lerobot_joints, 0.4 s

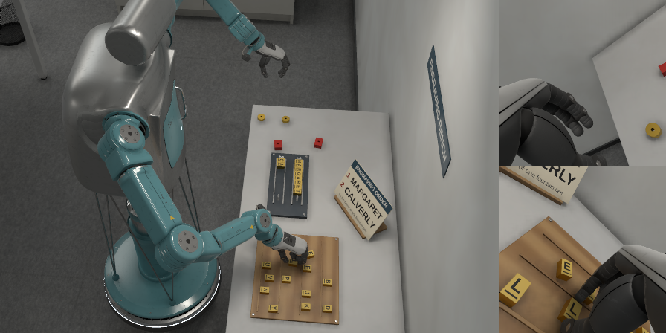R joints 60 52 -91 98 20 -51 79, 509 -279 830, 4 -2 -100, 100 -7 4, 15, tips 15 25 124, 15 67 126, 7 44 74. L joints 85 86 -100 131 39 -61 76, 407 369 979, 0 -1 -100, -97 -24 0, 35, tips 15 -22 124, 24 -72 125, 6 -72 125. Torso joints 363. Base. Camera 458 -1265 2446, -5 64 -77, 100 8 0
{"right_j1.pos": 60.4, "right_j2.pos": 52.4, "right_j3.pos": -90.7, "right_j4.pos": 98.2, "right_j5.pos": 20.4, "right_j6.pos": -51.2, "right_j7.pos": 79.0, "right_grip.pos": 15, "right_thumb_x.pos": 14.8, "right_thumb_y.pos": 25.5, "right_thumb_z.pos": 124.3, "right_index_x.pos": 15.2, "right_index_y.pos": 66.9, "right_index_z.pos": 125.8, "right_middle_x.pos": 6.7, "right_middle_y.pos": 43.6, "right_middle_z.pos": 73.5, "left_j1.pos": 84.9, "left_j2.pos": 85.6, "left_j3.pos": -100.0, "left_j4.pos": 131.4, "left_j5.pos": 38.8, "left_j6.pos": -61.4, "left_j7.pos": 76.1, "left_grip.pos": 37, "left_thumb_x.pos": 15.3, "left_thumb_y.pos": -21.9, "left_thumb_z.pos": 124.0, "left_index_x.pos": 23.6, "left_index_y.pos": -72.0, "left_index_z.pos": 125.1, "left_middle_x.pos": 6.1, "left_middle_y.pos": -72.4, "left_middle_z.pos": 124.8, "t1.pos": 363.3, "forward.pos": 0.0, "left.pos": 0.0, "turn_left.pos": 0.0}

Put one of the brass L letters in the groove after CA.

{"right_j1.pos": 59.9, "right_j2.pos": 52.0, "right_j3.pos": -90.6, "right_j4.pos": 97.5, "right_j5.pos": 19.8, "right_j6.pos": -50.7, "right_j7.pos": 79.3, "right_grip.pos": 0, "right_thumb_x.pos": 15.3, "right_thumb_y.pos": 31.0, "right_thumb_z.pos": 123.5, "right_index_x.pos": 15.6, "right_index_y.pos": 59.0, "right_index_z.pos": 124.1, "right_middle_x.pos": 5.8, "right_middle_y.pos": 43.5, "right_middle_z.pos": 73.3, "left_j1.pos": 84.9, "left_j2.pos": 85.6, "left_j3.pos": -100.0, "left_j4.pos": 131.4, "left_j5.pos": 38.8, "left_j6.pos": -61.4, "left_j7.pos": 76.0, "left_grip.pos": 37, "left_thumb_x.pos": 15.4, "left_thumb_y.pos": -21.5, "left_thumb_z.pos": 124.1, "left_index_x.pos": 23.5, "left_index_y.pos": -72.1, "left_index_z.pos": 125.2, "left_middle_x.pos": 6.1, "left_middle_y.pos": -72.7, "left_middle_z.pos": 124.9, "t1.pos": 363.4, "forward.pos": -0.1, "left.pos": -0.1, "turn_left.pos": 0.0}
